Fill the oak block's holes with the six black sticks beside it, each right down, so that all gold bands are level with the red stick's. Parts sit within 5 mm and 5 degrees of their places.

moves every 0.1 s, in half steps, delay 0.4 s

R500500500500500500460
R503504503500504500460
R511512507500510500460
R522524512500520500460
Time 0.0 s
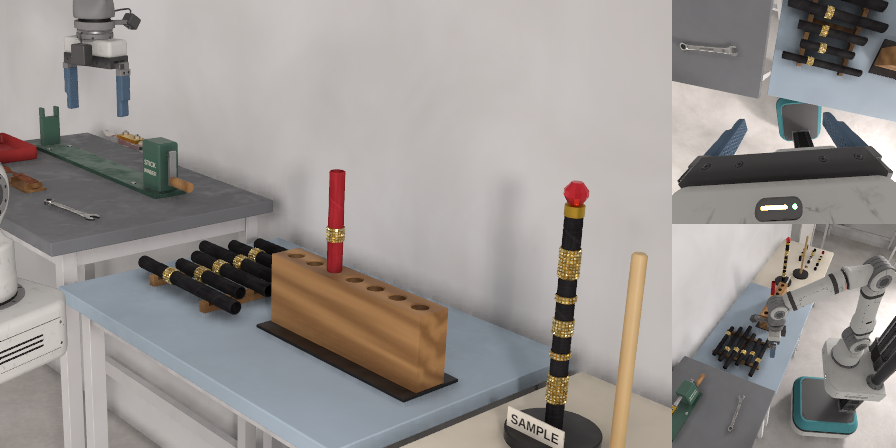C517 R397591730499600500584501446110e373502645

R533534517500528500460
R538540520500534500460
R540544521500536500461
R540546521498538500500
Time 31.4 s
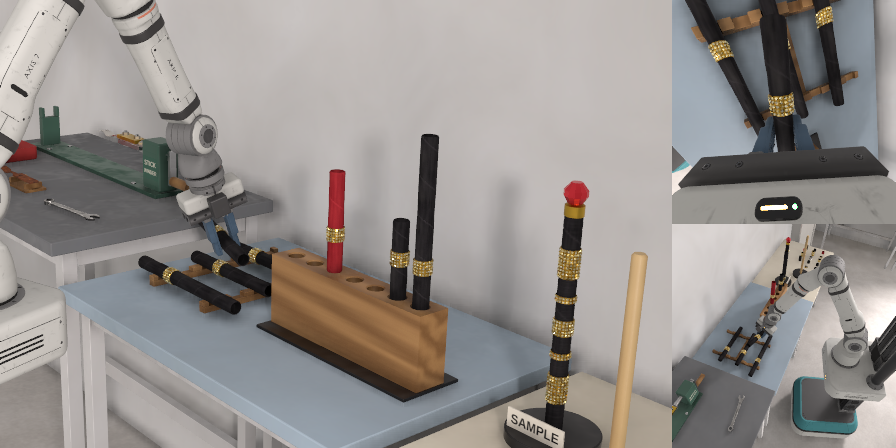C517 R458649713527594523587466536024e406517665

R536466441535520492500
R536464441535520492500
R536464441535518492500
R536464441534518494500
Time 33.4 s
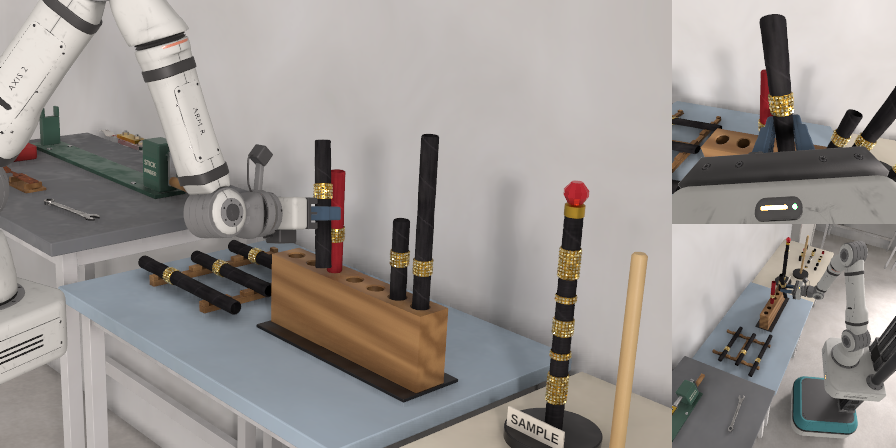C517 R505614655572516567569480430024e424518620

R526502496510504501500
R508500500
hold
hold
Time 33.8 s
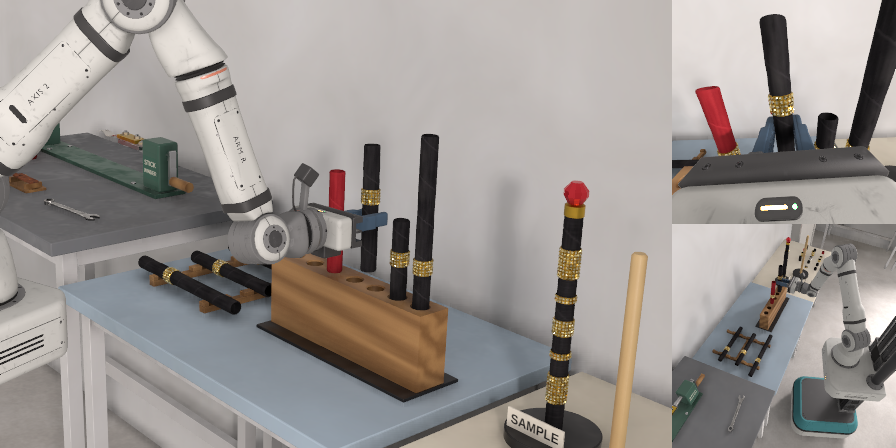C517 R522614653576502564564497424024e436528619

R498514500
R498528500
R500532500
R500524500
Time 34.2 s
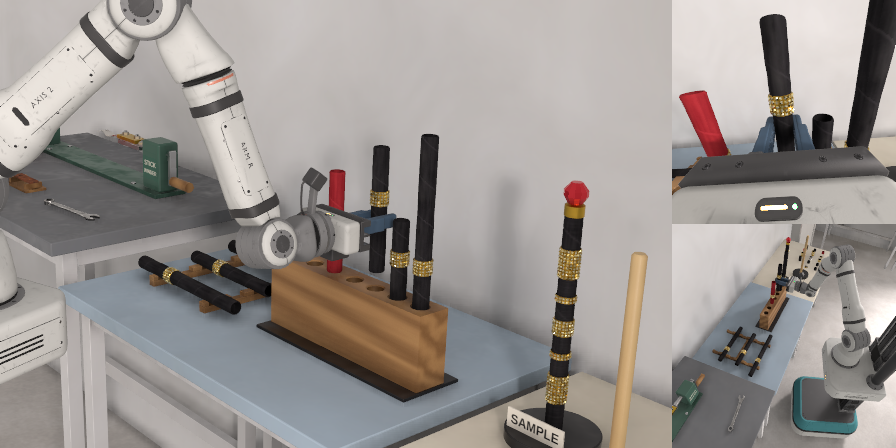C517 R524614653577500563563500423024e438530619

R500518500
R500514500
R500514500
R498518500
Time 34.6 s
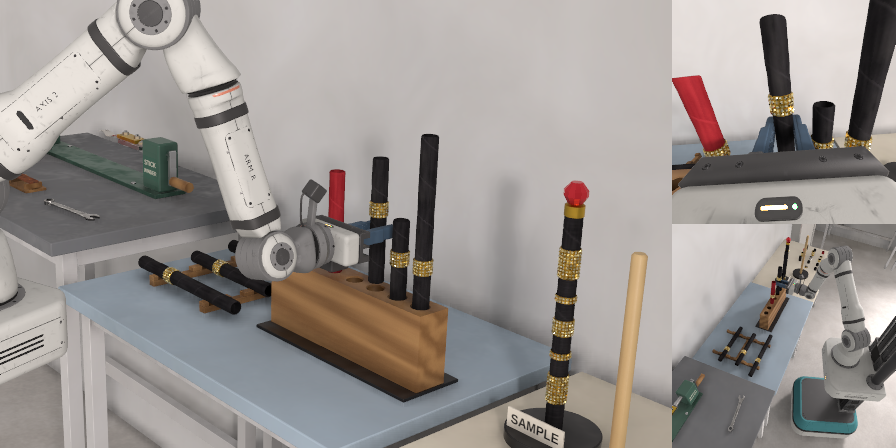C517 R524619653577500563563500423024e441533619

R500530500
R500540500
R500544500
R500542500
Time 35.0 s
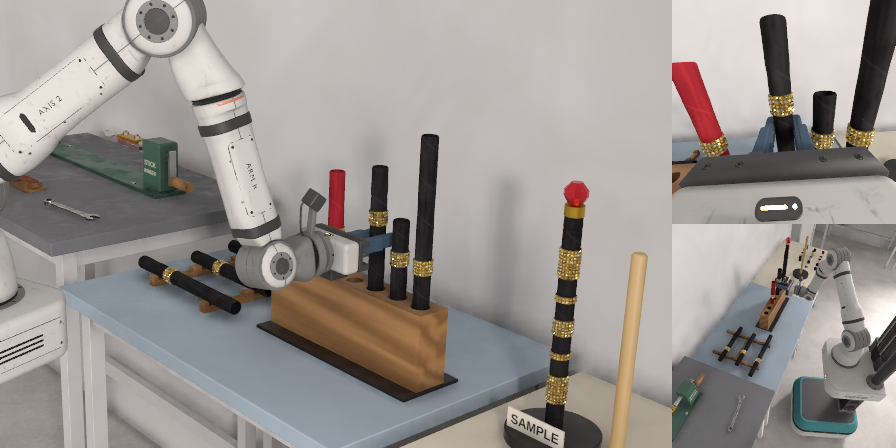C517 R524623653577500563563500423024e444537618

R500532500
R500522500
R500512500
R500510500
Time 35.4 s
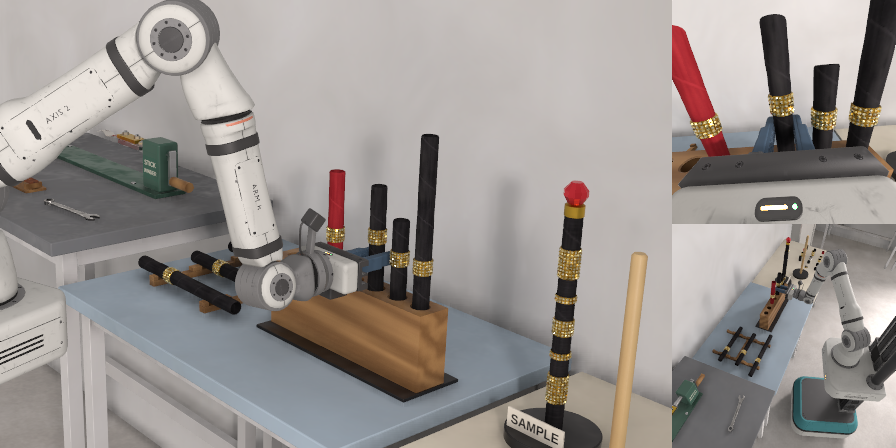C517 R524631653577500563563500423024e448542618

hold
hold
R500502500500500500513
hold
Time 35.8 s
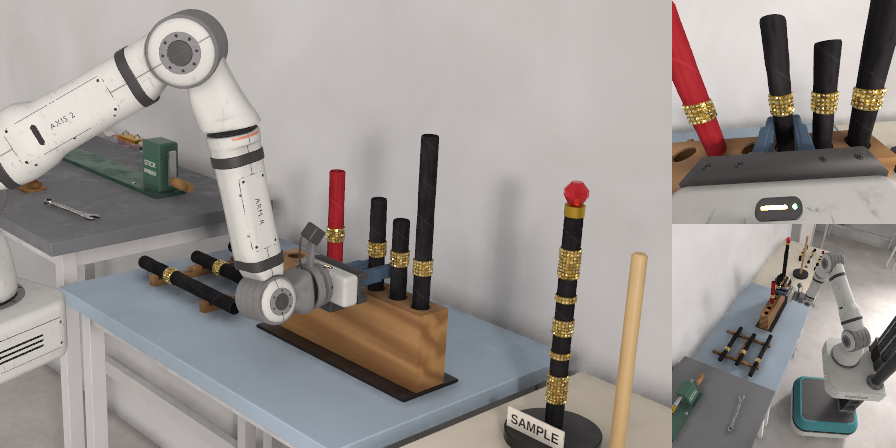C517 R524635653577500563563499423024e451546618

hold
hold
R496498499
R485498488
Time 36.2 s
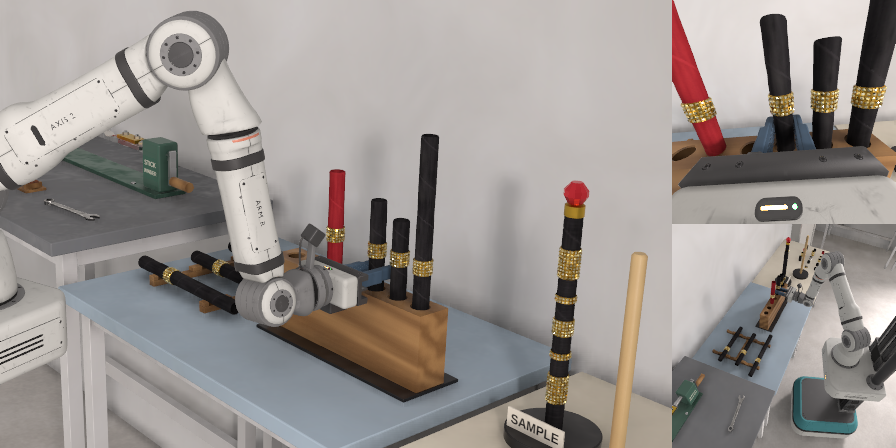C517 R524636653577500563563500423030e451547618

R467494475
R443486465496500501500
R424480468489498503500
R418478498478494507500
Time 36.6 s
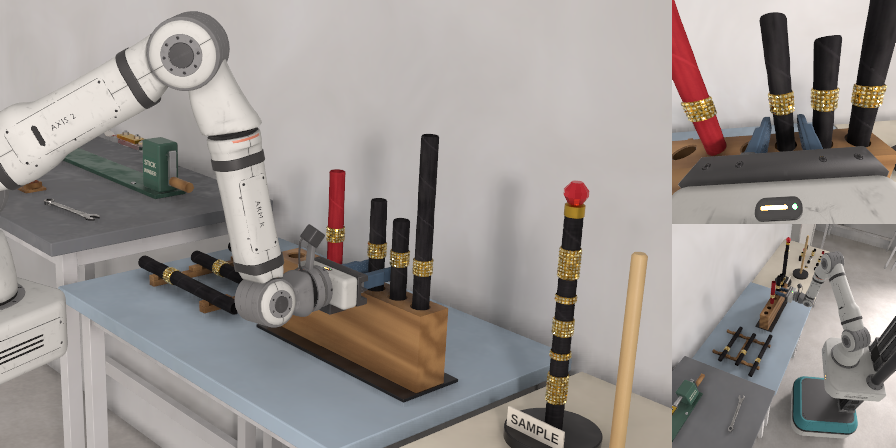C517 R524636652577500563563500423037e451547618

R425480528469492509500
R435482551463490509500
R443486560463488507500
R449490563463488507500
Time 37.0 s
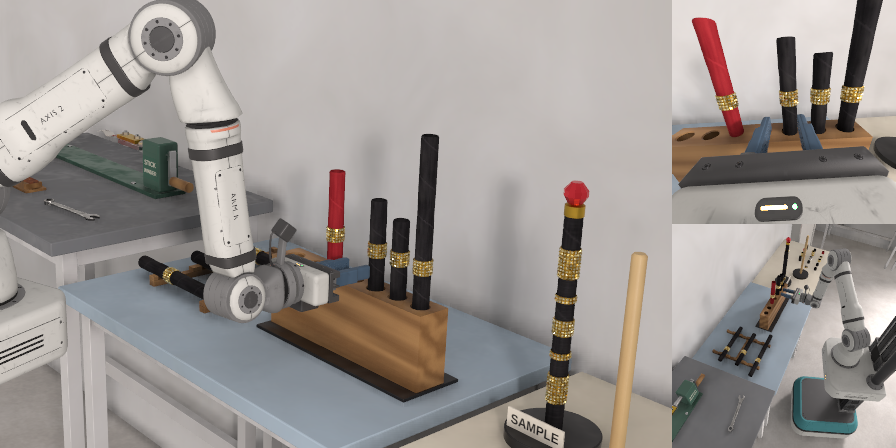C517 R511633646577505564564496423037e447541612

R452494566463488507500
R456496567463488507500
R462500569463488507500
R465506572464488505500
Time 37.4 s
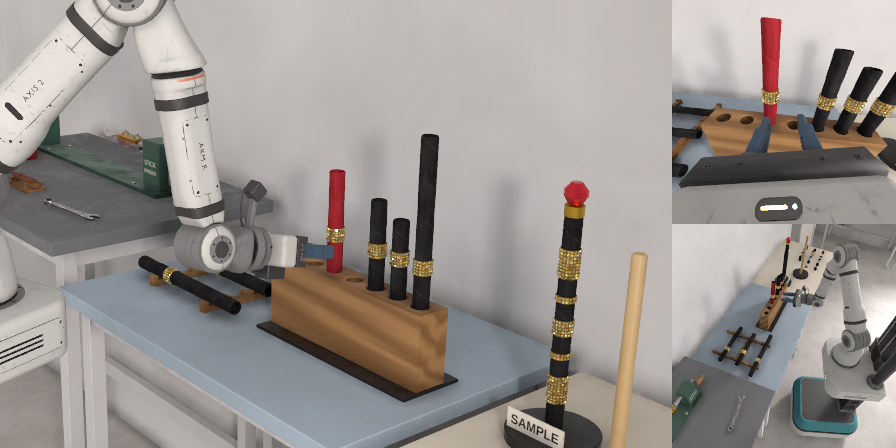C517 R498629656571526565570481431037e434526619

R467508574464486505500
R470510575464486505500
R475512574464486503500
R479518575466484504500
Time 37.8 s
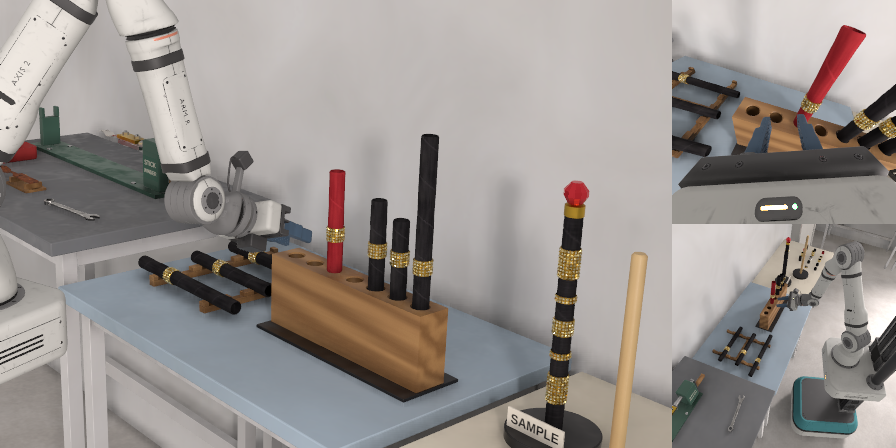C517 R489629671564546561576468444037e420516630

R481522576466484504500
R482522578466482504500
R482524578466482504500
R484526577467480506500
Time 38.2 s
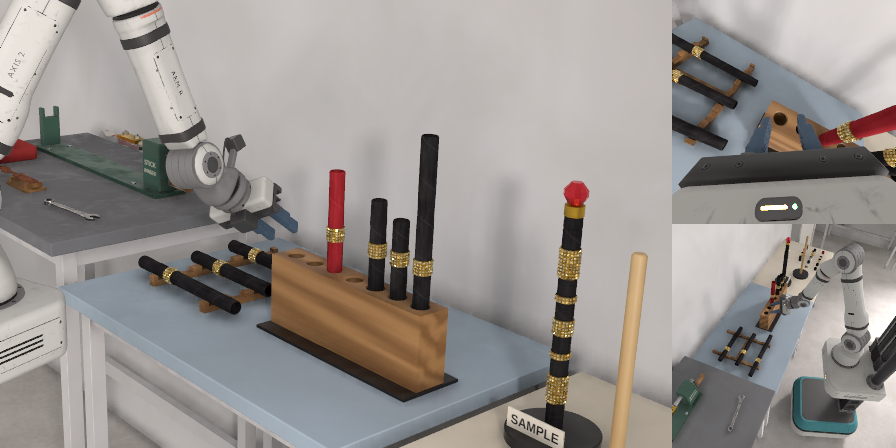C517 R483632687557563553582458462037e411512640

R484528577467480506500
R486528577469478507500
R488530578469478509500
R493528577470476511500
